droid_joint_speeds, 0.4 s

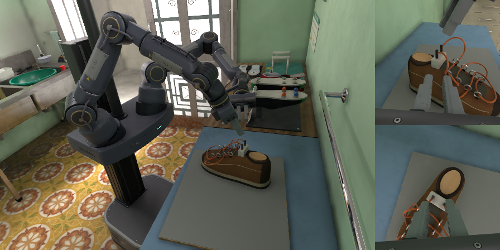R joints -51 54 -43 81 32 37 142, 594 41 222, 40 25 -88, 62 -78 6, 23. L joints 60 59 58 99 15 31 69, 551 168 185, 44 -84 -31, -90 -44 -8, 14. Torso joints 512. Base. Camera 877 -568 672, -54 65 -53, 80 58 -11

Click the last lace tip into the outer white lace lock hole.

[0.23, -0.32, 0.30, 0.24, -0.09, -0.20, -0.82, 0.59, 0.00, 0.00, 0.00, 0.00, 0.00, 0.00, 0.00, 0.87, 0.000, 0.000, 0.000, 0.000]
